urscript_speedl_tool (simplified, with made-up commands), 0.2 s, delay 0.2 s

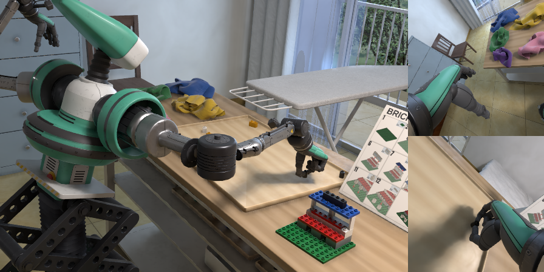R 358 696 1364, 0 100 0, 79 0 61, 3, tips 18 33 106, 18 59 108, 6 44 65, -10 41 58, -21 40 53. L -570 430 1816, -2 100 -1, -35 -2 -94, 96, tips 15 12 123, 21 -106 124, 4 -106 125, -13 -107 122, -28 -104 102. Base. Camera 719, 2 39 92, 100 -5 0

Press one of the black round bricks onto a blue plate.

right: speedl(in_tool([-0.001, 0.000, -0.029, 0.00, 0.00, 0.00]), a=5)
right: rq_move(255)
right: set_thumb([0.000, 0.000, 0.000])
right: set_index([0.000, 0.000, 0.000])
right: set_middle([0.000, 0.000, 0.000])
right: set_ring([-0.002, 0.006, -0.003])
right: set_little([0.000, 0.000, 0.000])
left: speedl(in_tool([0.000, 0.000, 0.000, 0.00, 0.00, 0.00]), a=5)
left: rq_move(0)
left: set_thumb([0.000, 0.000, 0.000])
left: set_index([0.000, 0.000, 0.000])
left: set_middle([0.000, 0.000, 0.000])
left: set_ring([0.000, 0.000, 0.000])
left: set_little([0.000, 0.000, 0.000])
set_base([0.000, 0.000, 0.00])
